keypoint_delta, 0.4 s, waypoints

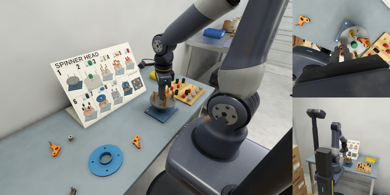R 79 376 527, 4 100 0, -10 0 99, 15. Base. Camera 1314, 2 60 80, 100 -3 0

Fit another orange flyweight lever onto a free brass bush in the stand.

R504502500495501515498501485 B500500500
